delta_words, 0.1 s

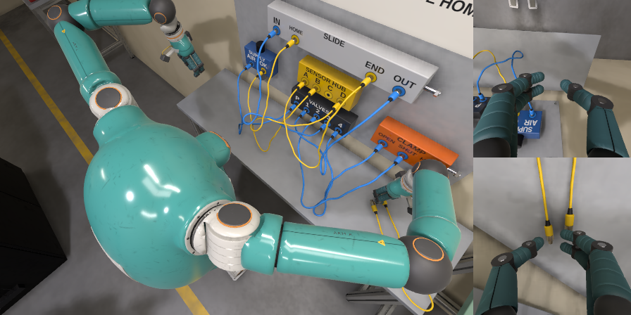R 395 864 301, -5 99 10, -100 -4 -9, 25, tips 0 -22 145, 12 20 146, -12 20 146. L -238 617 733, 10 99 9, -68 0 73, 25, tips 0 22 145, 12 -20 146, -12 -21 146. Base. Camera 1675, -11 86 49, 99 13 0

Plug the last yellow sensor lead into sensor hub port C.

R right 2 down 1 away 3 tipaway 0 open 1t500499500i500500500m500500500 L right 0 open 1t500500500i500500500m500500500 B500500500
